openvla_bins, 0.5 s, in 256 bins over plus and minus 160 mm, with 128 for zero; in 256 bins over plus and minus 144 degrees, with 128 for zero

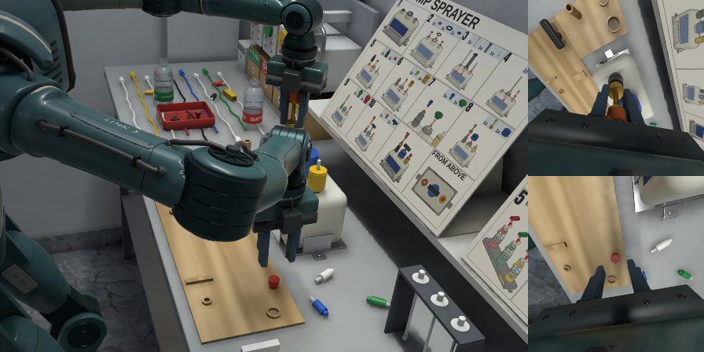R 22 137 1002, -7 87 50, 93 -12 35, 40. L 58 -114 1180, -6 85 52, 94 23 -26, 25. Base. Camera 689, 7 -86 -50

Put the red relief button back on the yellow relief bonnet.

124 163 147 128 128 128 25 128 128 128 127 142 137 106 128 128 128
